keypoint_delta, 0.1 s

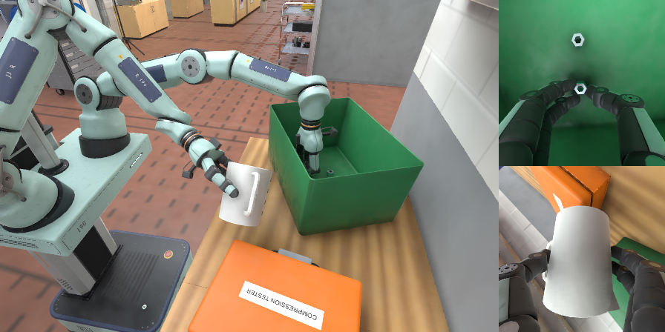R -24 456 461, 69 31 -65, 33 66 67, 98, tips 0 -63 177, 15 57 178, -15 59 178. L 197 585 684, 8 100 -2, 18 -4 -98, 10, tips 0 17 176, 15 -19 178, -15 -14 176. Camera 627, -1 63 77, 100 1 0

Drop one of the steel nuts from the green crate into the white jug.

R500500500504509510494489490t500515500i500489500m500488500 L500463500498501510502500490t500496499i500507498m500501500
